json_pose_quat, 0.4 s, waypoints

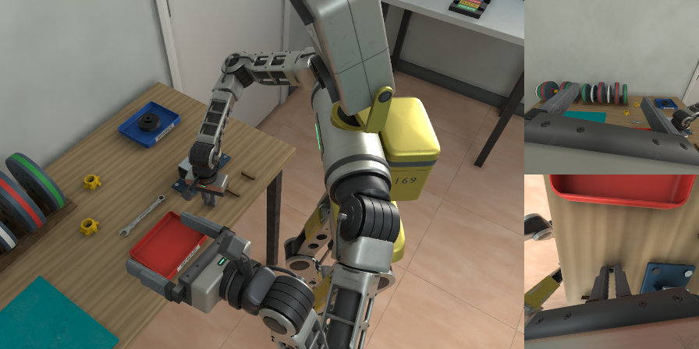R 383 -118 14, 0 -1 -100, 94 -33 0, 12. L 393 307 500, 84 -53 -7, -53 -81 -24, 110. Base. Camera 257 646 1069, -2 -63 -77, -100 4 0
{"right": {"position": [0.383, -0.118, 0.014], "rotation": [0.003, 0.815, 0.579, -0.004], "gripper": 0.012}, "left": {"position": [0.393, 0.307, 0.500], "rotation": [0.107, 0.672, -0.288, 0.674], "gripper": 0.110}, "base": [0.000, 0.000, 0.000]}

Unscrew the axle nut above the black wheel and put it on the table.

{"right": {"position": [0.383, -0.119, 0.014], "rotation": [0.000, 0.815, 0.579, -0.001], "gripper": 0.023}}
